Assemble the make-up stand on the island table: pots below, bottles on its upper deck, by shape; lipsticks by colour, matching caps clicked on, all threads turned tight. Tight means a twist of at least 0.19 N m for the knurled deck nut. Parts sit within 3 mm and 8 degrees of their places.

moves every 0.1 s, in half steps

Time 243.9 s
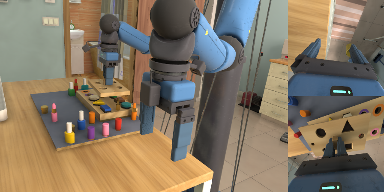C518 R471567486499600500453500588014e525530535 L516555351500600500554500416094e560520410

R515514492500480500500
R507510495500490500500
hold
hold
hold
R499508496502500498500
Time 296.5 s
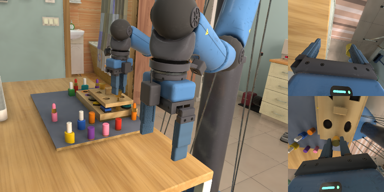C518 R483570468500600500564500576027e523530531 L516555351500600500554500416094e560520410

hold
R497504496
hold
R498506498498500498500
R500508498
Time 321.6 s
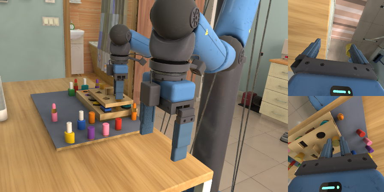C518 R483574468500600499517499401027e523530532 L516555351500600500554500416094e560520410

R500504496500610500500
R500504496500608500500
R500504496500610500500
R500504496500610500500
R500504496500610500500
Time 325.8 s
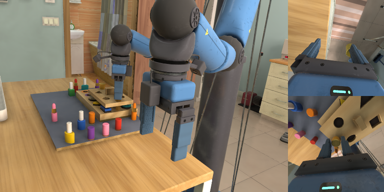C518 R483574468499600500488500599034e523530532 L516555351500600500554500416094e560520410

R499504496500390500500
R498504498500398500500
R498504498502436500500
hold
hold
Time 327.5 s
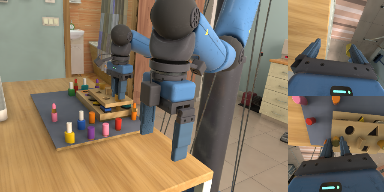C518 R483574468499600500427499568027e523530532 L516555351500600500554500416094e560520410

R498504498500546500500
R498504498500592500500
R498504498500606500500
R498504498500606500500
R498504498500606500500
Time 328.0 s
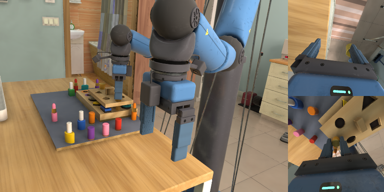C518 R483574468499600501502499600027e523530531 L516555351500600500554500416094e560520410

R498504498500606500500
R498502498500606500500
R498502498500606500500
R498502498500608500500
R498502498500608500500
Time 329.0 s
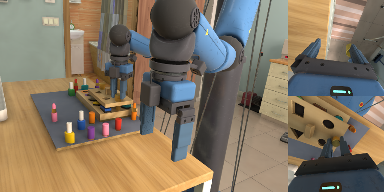C518 R483574468501600500588499453027e523530531 L516555351500600500554500416094e560520410

R498502498500608500500
R498502498500606500500
R498502498502606500500
R498502498502606500500
R498502498500606500500
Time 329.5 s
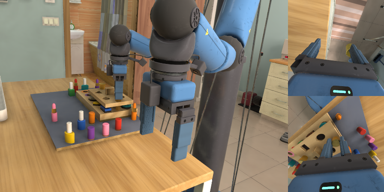C518 R483574468501600499507499400027e523530532 L516555351500600500554500416094e560520410

R496502498500608500500
R498504498502600500500
R498504498502562500500
R499504496500524500500
hold
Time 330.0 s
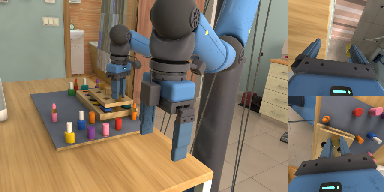C518 R483574468500600499451500413027e523530532 L516555351500600500554500416094e560520410

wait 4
R501504494
hold
hold
R501504494500500500510
R501504494500500500507
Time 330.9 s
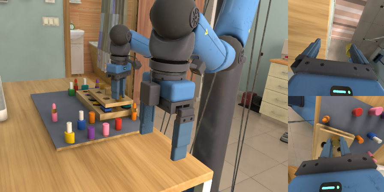C518 R483574468500600499451499413028e523530532 L516555351500600500554500416094e560520410

hold
hold
hold
hold
hold
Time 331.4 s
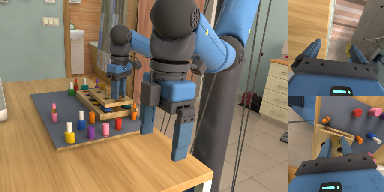C518 R483574468500600499451499413034e523530532 L516555351500600500554500416094e560520410

hold
hold
R499486496
R497470496
R484468484502496502500
R470476468501490504493
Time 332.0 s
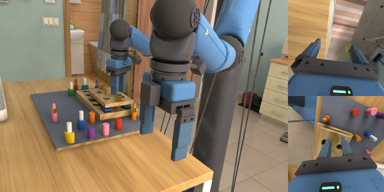C518 R482569467499600499452499412034e522530529 L516555351500600500554500416094e560520410

R452490450503482506500
R435500436505478509500
R429506427505476509500
R429510427503474510500
R432524431503474510500
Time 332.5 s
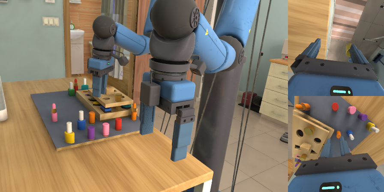C518 R465568451492600502471499404027e511526512 L516555351500600500554500416094e560520410

R437538436503476510500
R450542449501482508500
R466536464501488506500
R482524480
hold
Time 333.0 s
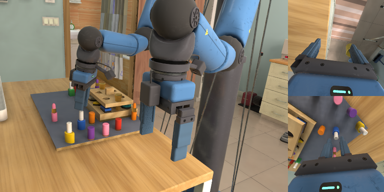C518 R454575440485599503486501401027e505521501 L516555351500600500554500416094e560520410

R499506496498500500500
hold
R499508496
R499522496
R499538496
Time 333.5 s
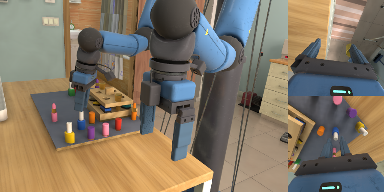C518 R454577440485599502486499401027e505522502 L516555351500600500554500416094e560520410

R499542496
R499538496
R499528496
R499518496
hold
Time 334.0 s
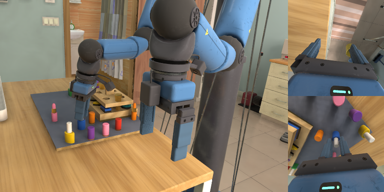C518 R454585440485599502486500401027e505521502 L516555351500600500554500416094e560520410

hold
R499504496500500500485
hold
hold
R497506496
hold
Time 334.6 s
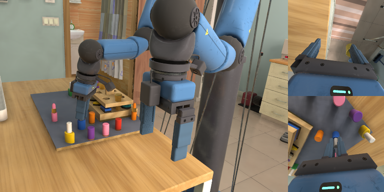C518 R454585440485599502486499401014e505522502 L516555351500600500554500416094e560520410

hold
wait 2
R499490496
R498470498
R505450511502502500500
R513436528502506498500
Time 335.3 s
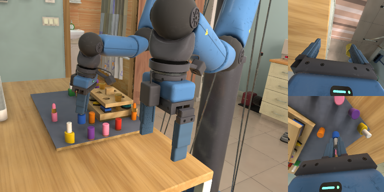C518 R455578441485599502485500401014e506522503 L516555351500600500554500416094e560520410

R525436545500510498500
R531446560500512500500
R537464573502514500500
R540480580502516500500
R540494580502516500500
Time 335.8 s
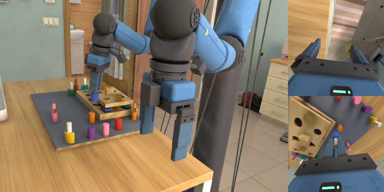C518 R464564459485599503474499404014e514528517 L516555351500600500554500416094e560520410

R537504573502514498500
R528514554500510498500
R516518530500508500500
R506514513502504500500
hold
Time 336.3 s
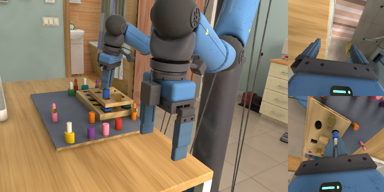C518 R470566473486599505465500406014e521530529 L516555351500600500554500416094e560520410

hold
hold
hold
R500508496
R500510496
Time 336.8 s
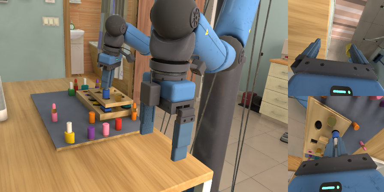C518 R470566473486599505465500406014e521530529 L516555351500600500554500416094e560520410

R500514496
R499516496
R499514496
R498512498
R500512498
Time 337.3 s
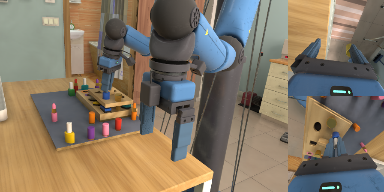C518 R470569473486599505465500406014e522530530 L516555351500600500554500416094e560520410

R500510496500500500513
R499506496
hold
hold
hold
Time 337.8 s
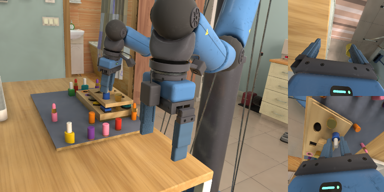C518 R470570473486599505465500406027e522530530 L516555351500600500554500416094e560520410

hold
hold
hold
R499486496
R498466498
R489456505498500502500
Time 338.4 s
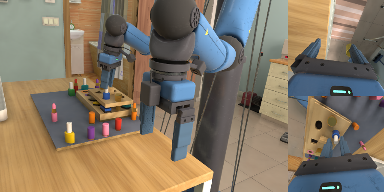C518 R470565473486599505465499406027e521530529 L516555351500600500554500416094e560520410

R478458517496500503500
R457474537498498502500
R441492557502496498500
R431502566
R429504566504498499500
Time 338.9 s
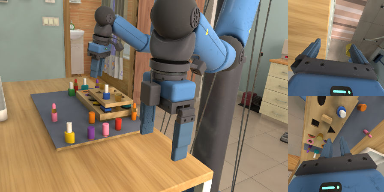C518 R456559487486599503467499406027e520530530 L516555351500600500554500416094e560520410

R429504566504496499500
R427504568502496500500
R427506568
R429512568502498500500
R432528564502496500500
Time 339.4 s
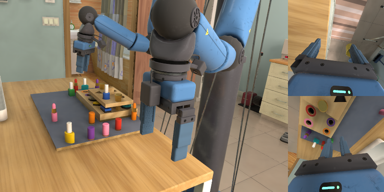C518 R437561507486599504470500405027e515529530 L516555351500600500554500416094e560520410

R434544560
R439556557500498502500
R441558553500496502500
R454552543
R468540528
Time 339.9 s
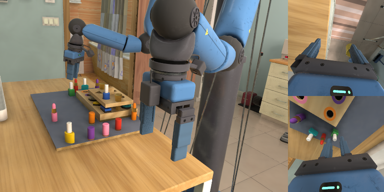C518 R422574522486599503473499404027e508528531 L516555351500600500554500416094e560520410

R482522512
R494508501
hold
hold
R499520496502500500500
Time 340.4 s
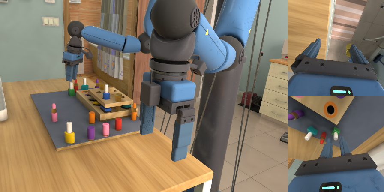C518 R421576523485599504473499404027e507528531 L516555351500600500554500416094e560520410

R497538496
R498542498
R498534498
R500524496
R500514496
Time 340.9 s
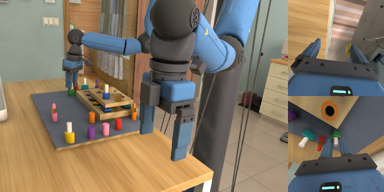C518 R421585523485599504473500404027e508528531 L516555351500600500554500416094e560520410

R500508496
hold
hold
R499502496500500498484
hold
hold
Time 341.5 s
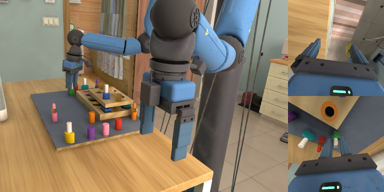C518 R421585523486599504473500404023e508528531 L516555351500600500554500416094e560520410

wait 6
R498502498
hold
hold
hold
R500480498502500502500
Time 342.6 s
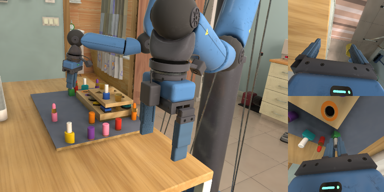C518 R421584523486599504473500404014e507528531 L516555351500600500554500416094e560520410

R504456497
R524438485
R543426475
R561424467
R573432463500502498500
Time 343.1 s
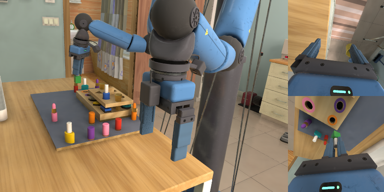C518 R432565518485599505472500404014e514529532 L516555351500600500554500416094e560520410

R582442458
R586456454500502500500
R591476453
R597494450498502500500
R599502450498502500500
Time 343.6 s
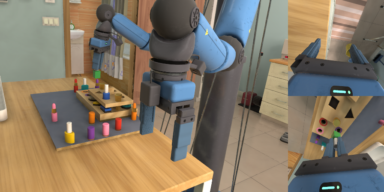C518 R457557506484599504470499404014e528530536 L516555351500600500554500416094e560520410

R597506452498502500500
R582520458500502498500
R563536465502502496500
R535544478
R512544487500500496500
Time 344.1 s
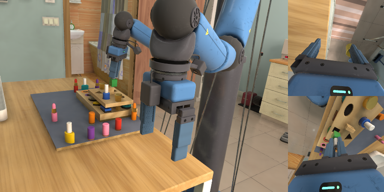C518 R474563499485599505469500405014e536529546 L516555351500600500554500416094e560520410

R501528494
hold
R500504496
hold
hold
hold
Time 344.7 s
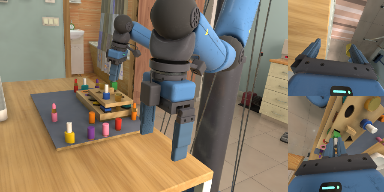C518 R474566499485599505469500405014e536529546 L516555351500600500554500416094e560520410

R499508494
R499512494498502500500
R499514494
R500516496
R500514496
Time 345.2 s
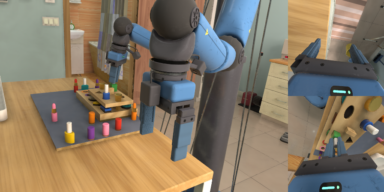C518 R474568498486599504468499405014e537529547 L516555351500600500554500416094e560520410

R499512496
R499510496
R499508496500500498513
hold
hold
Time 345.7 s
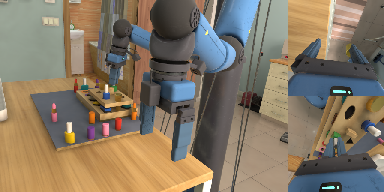C518 R474570498486599504468499405014e537529547 L516555351500600500554500416094e560520410

R500504496
hold
hold
R499502496
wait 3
R499484496
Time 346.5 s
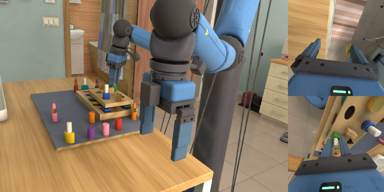C518 R474570498486599504468499405027e537529547 L516555351500600500554500416094e560520410

R498466500
R487456510502496500500
R473458523502494500500
R454474543500492500500
R440492561500488500500
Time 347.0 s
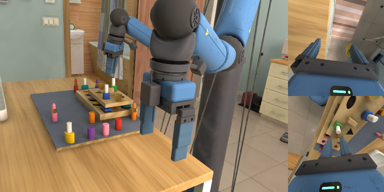C518 R468559504486599503472499404027e536529543 L516555351500600500554500416094e560520410

R433502570502486500500
R431504570502486500500
R429506570502486500500
R431512570502486502500
R433528568502488502500
